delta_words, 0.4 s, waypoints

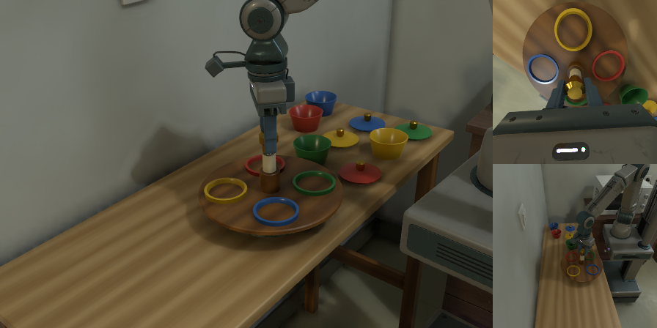R 20 424 850, 0 100 0, -12 0 99, 32. Camera 574, -2 48 88, 100 5 0

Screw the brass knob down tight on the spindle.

R left 1 tipaway 0 open 16
